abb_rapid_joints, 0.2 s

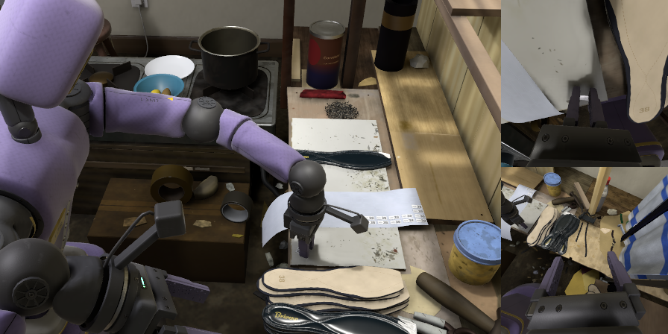R joints 83 85 -19 127 -89 80 10, 408 -248 328, 78 20 -59, 42 -87 25, 68. L joints 97 18 -87 54 80 -78 -168, 536 99 20, 6 -3 -100, -41 -91 0, 13. Torso joints 53. Camera 475 -520 779, -6 74 -67, 100 7 -1
T_ROB_R: MoveAbsJ [83.2,85.2,-18.9,127.3,-89.5,79.5,10.5], vmax, fine, tool0;
T_ROB_R: g_MoveTo 68.0;
T_ROB_L: MoveAbsJ [96.6,18.4,-87.2,54.5,80.0,-78.1,-167.6], vmax, fine, tool0;
T_ROB_L: g_MoveTo 13.2;
Set_torso [52.7];

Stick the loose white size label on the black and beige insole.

T_ROB_R: MoveAbsJ [83.3,85.1,-18.9,127.3,-89.5,79.6,10.5], vmax, fine, tool0;
T_ROB_L: MoveAbsJ [96.4,19.0,-87.4,55.4,79.8,-78.1,-167.1], vmax, fine, tool0;
